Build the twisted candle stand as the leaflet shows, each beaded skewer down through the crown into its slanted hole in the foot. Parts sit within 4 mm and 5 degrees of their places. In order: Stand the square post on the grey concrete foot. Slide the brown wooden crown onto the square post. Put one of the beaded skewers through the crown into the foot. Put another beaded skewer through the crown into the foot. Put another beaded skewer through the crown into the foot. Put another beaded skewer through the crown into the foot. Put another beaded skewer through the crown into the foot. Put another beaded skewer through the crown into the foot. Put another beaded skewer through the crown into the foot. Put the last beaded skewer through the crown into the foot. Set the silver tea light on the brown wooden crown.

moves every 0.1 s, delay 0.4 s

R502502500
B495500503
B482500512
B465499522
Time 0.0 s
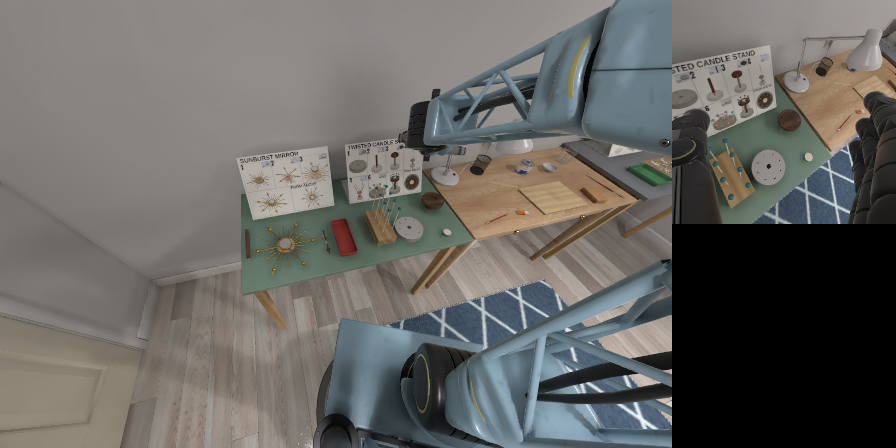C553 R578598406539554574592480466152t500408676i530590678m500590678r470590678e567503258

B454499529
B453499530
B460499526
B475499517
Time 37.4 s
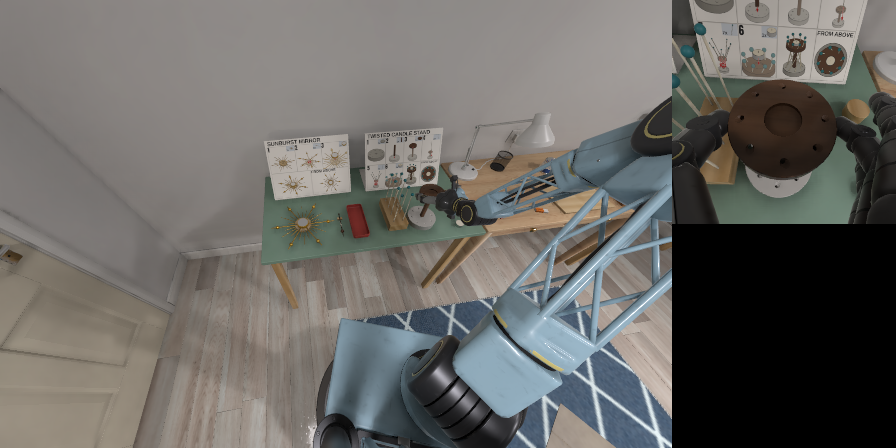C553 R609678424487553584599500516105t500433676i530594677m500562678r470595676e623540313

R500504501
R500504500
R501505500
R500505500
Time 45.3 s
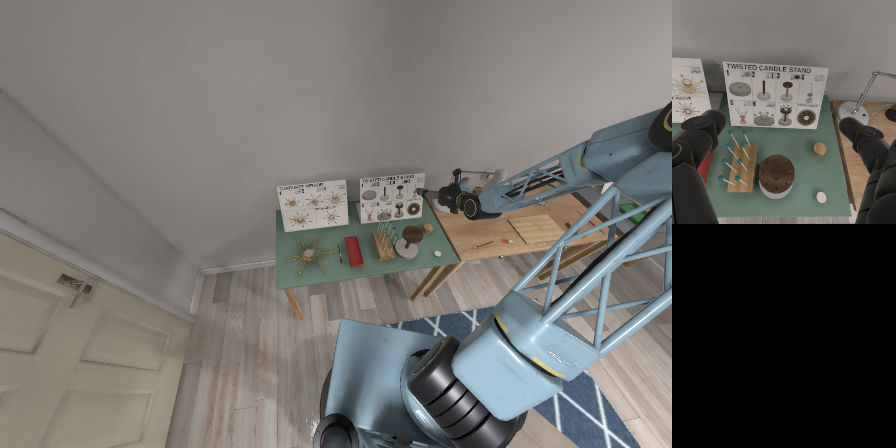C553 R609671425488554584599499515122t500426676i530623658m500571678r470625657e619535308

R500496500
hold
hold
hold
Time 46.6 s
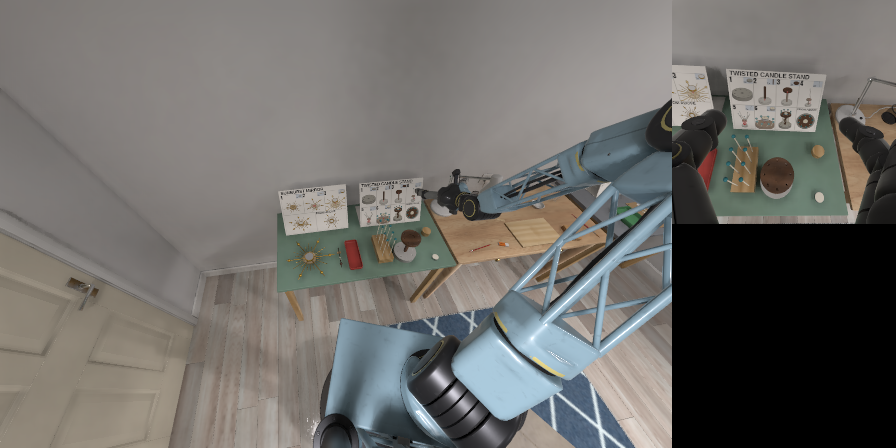C553 R608671424489553584599499514120t500427676i530623659m500570678r470625657e618535309

R482536495501505500500t500506499m500489500
R482537495502505500500t500506499m500489500
R482537495502506500500t500508500m500489500
R482537495502506500500t500509500m500488500
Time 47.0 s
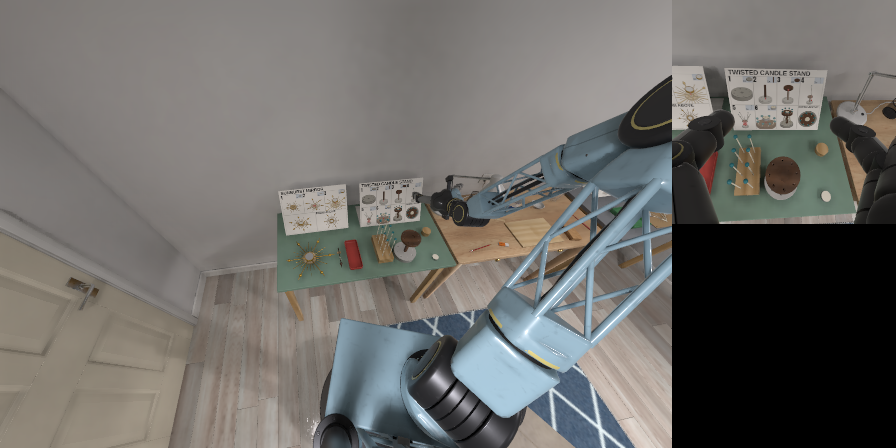C553 R604678423492552585600499509100t500436676i530622659m500559678r470625657e616538316

R482537495501506500500t500509500m500488500
R483537495501505500500t500510500m500488500
R482537495502505500500t500510500m500489500
R482537495502506500500t500511500m500489500e490535532
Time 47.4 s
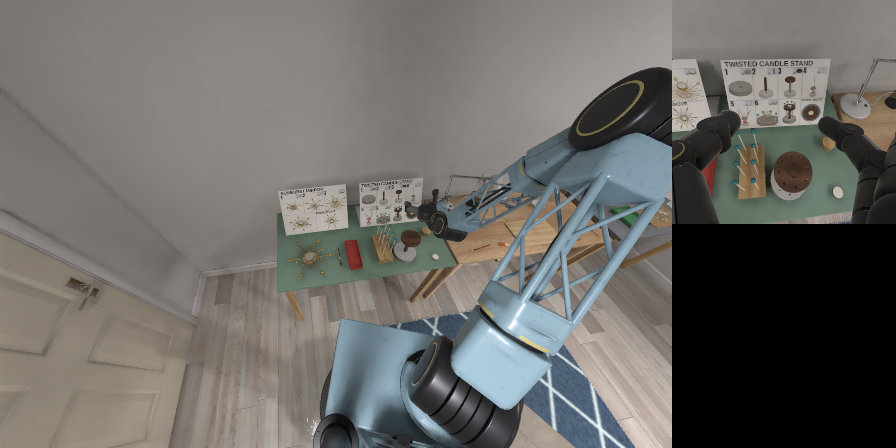C553 R596692421498550586600499503080t500443676i530622660m500546678r470625657e615548329

R482537495501506500500t500512500m500495500e488536531
R482536495502505500500t500512500m500495500e488537529
R482537495502505500500t500512500e489540527
R483537495502506500500t500511500e489541525
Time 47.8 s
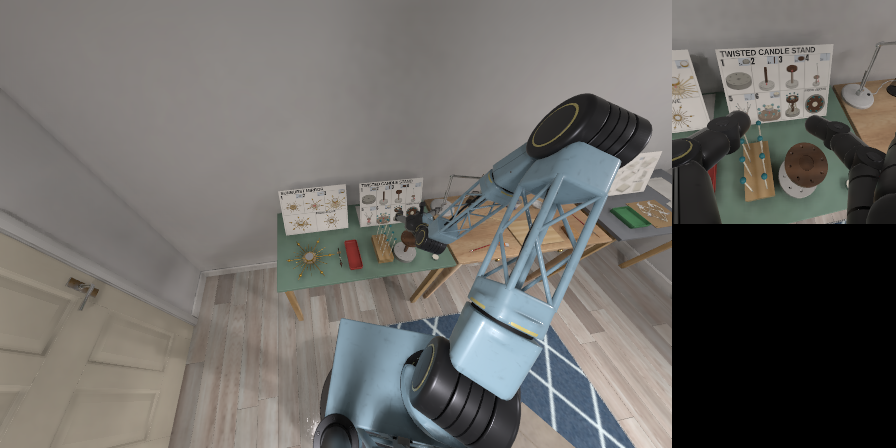C553 R588708418505548587600499494052t500455676i530622660m500530678r470625657e612566346

R482537495501506500500t500504499i500502498m500492498r500498502
R482536495501505500500t500501500i500503497m500499500r500500501
R483535495502505500500t500502500
R486533496502504500500t500504499i500503497m500496499r500499501
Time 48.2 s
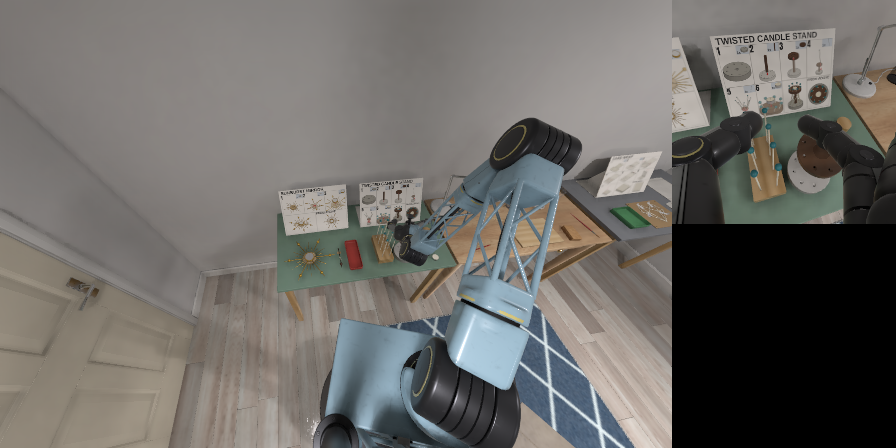C553 R581723416512546588599499487032t500468676i530622660m500524678r470625657e608584357

R489530497501504500500t500510497i500499501m500486495r500496504
R492524498t500502500i500504497m500502500r500501499
R495518498500502501500m500507502
R498512499
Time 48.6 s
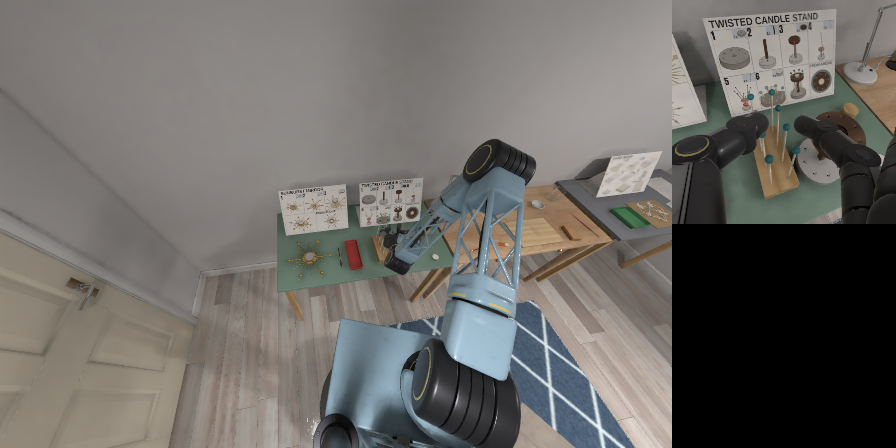C553 R575735414518545588598500481026t500472676i530621660m500521678r470625657e604597363

R500507500i500503497
R500504500
Ri500503497
hold
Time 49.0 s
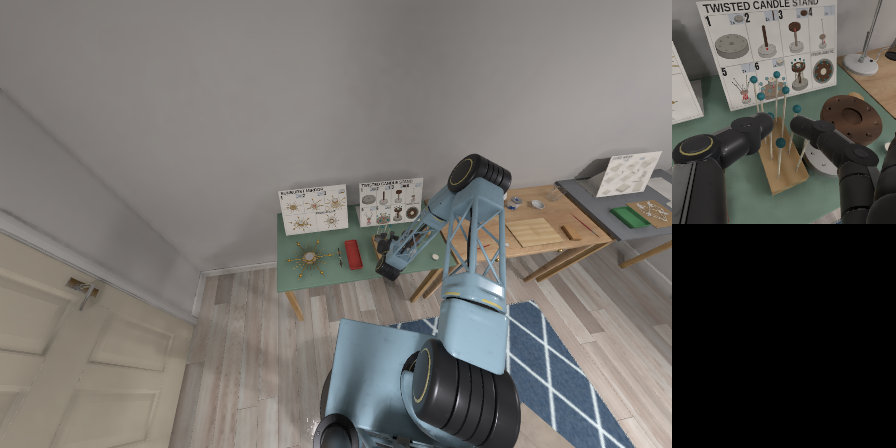C553 R571745413521544587597500477019t500476675i530622660m500519677r470623658e601609367

R501501500i500504496
hold
R501503500
R501506500i500503497
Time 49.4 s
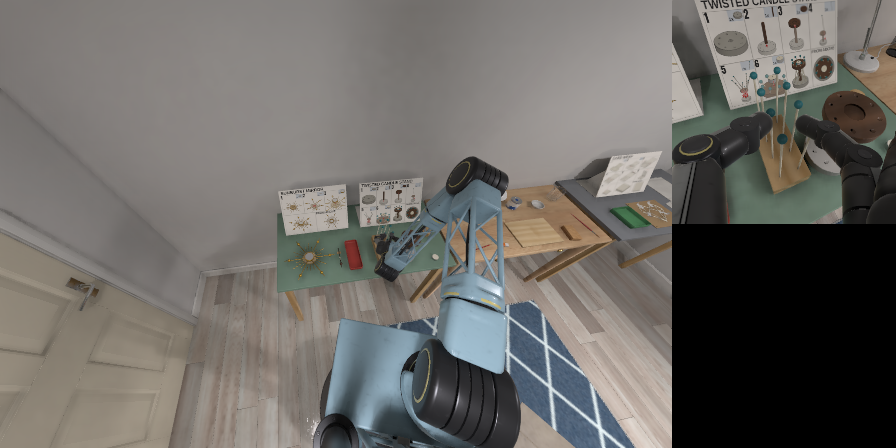C553 R571747413521544587597501476024t500475675i530622660m500523678r470624657e601611368

R501510500501500499500
R501515500
R500517500
R500517500i500503497
R501514500i500504497
R501511499t500503499i500503497m500494498r500498501
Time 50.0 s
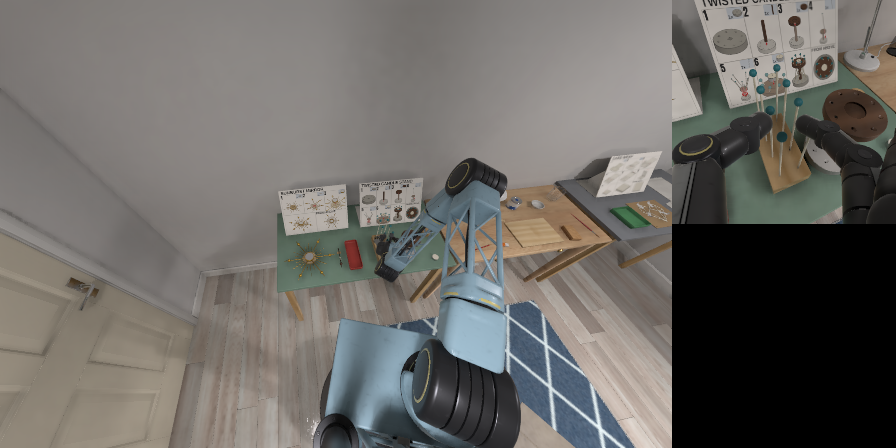C553 R571749413521544587597500476024t500475675i530621660m500523678r470624657e601615368

R501506500t500500501i500503497m500499500r500500499
Rt500502500m500497500r500501500
Rt500506498i500496504m500491497r500497503
Rt500502500i500501499m500499500r500501500
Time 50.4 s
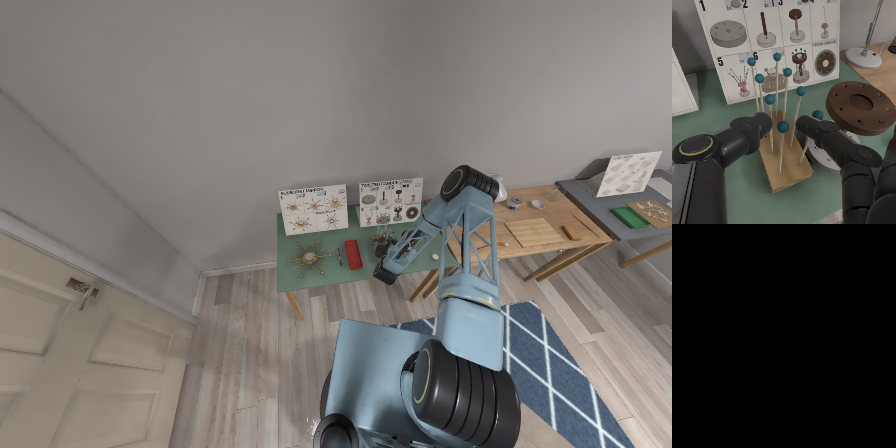C553 R571755412521543588597500476024t500475675i530622659m500523678r470624657e600621369

Rt500503501m500498502
Rt500502501m500500502
Rt500503501m500497501
Rt500505500m500495500
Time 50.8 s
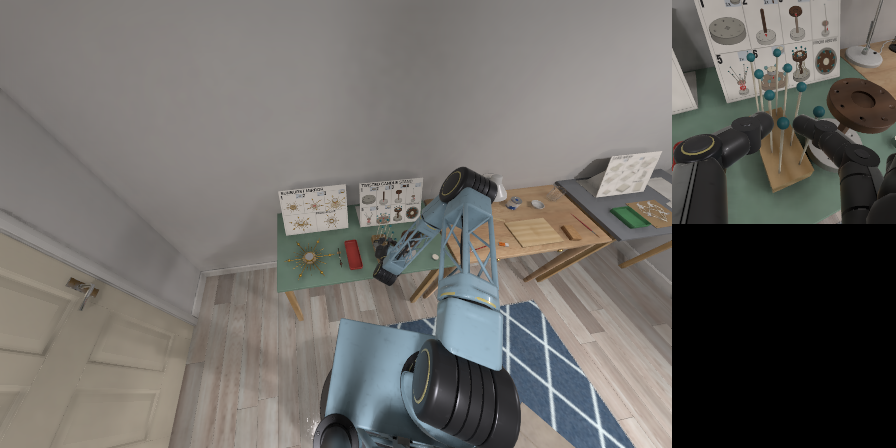C553 R571756412521543588597500476017t500478675i530623658m500518677r470623658e600621369

Rt500505500m500495500
Rt500504498i500498502m500493497r500499501
Rt500508496i500493506m500485493r500495504
Rt500512494i500493506m500479489r500491507
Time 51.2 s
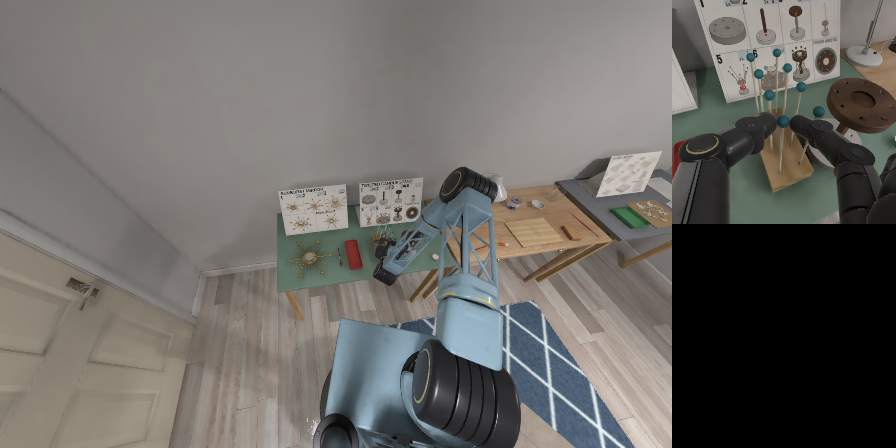C553 R571756412521543588597500476012t500481676i530625657m500516678r470625657e600621369

Ri500492506m500480491r500492506
Rt500513495i500492506m500480491r500492506
Ri500492506r500492505
Ri500492505r500492505
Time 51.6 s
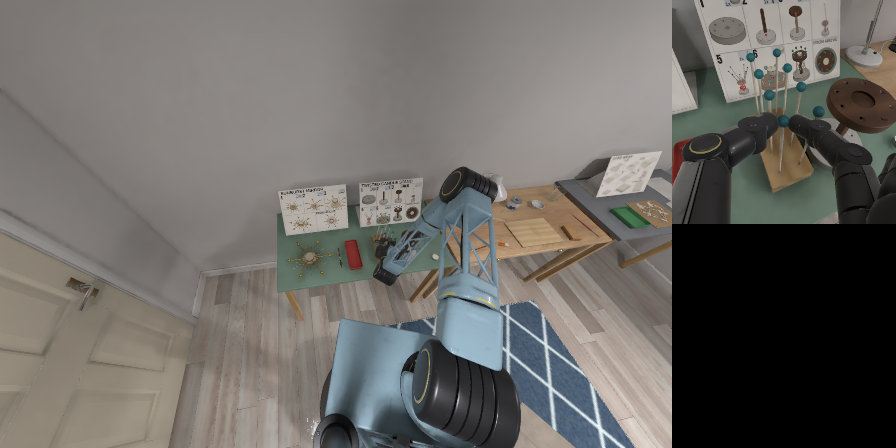C553 R571756412521543588597500476008t500483676i530621660m500514678r470621660e600621369

Ri500492505r500492505
R501498500i500492505r500492505
R501493500i500492505r500492505
R501483500i500492504r500491504
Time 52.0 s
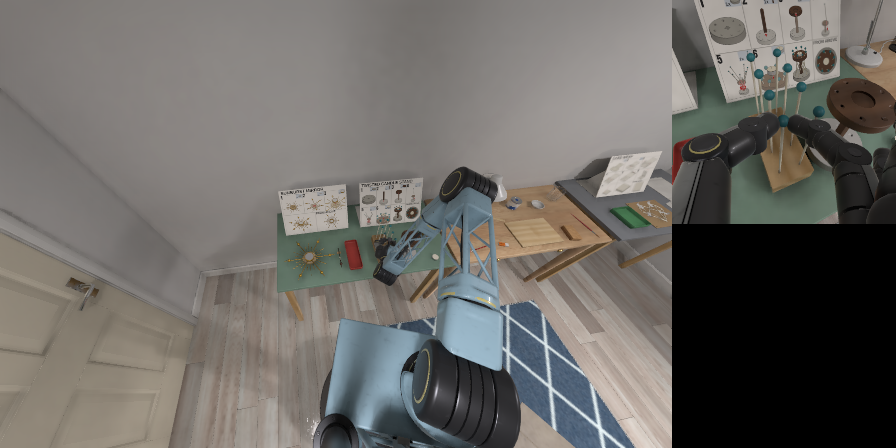C553 R571756412521543588597500476007t500483675i530613667m500513678r470612667e600621369

R500472500
R500462500i500496502r500495502
R500455500i500497501e499448491
R501450501
